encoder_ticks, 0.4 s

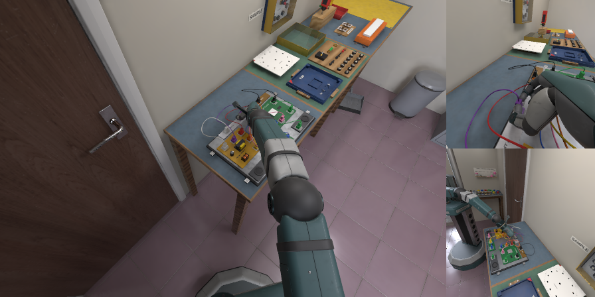R joints -80 75 45 12 55, 164 825 29, -43 44 -79, 77 63 -7, 3, tips 19 33 106, 18 59 108, 6 45 65. Torso joints 640. Base. Head 77 58. Camera -45 240 743, 11 51 -85, 98 -22 0
1134,2903,2565,2180,2678,3,19,33,106,18,59,108,6,45,65,640,0,0,2048,2928,2712

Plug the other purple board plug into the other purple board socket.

1135,2879,2672,2009,2689,0,19,38,104,19,54,106,6,45,64,640,0,0,2048,2926,2712
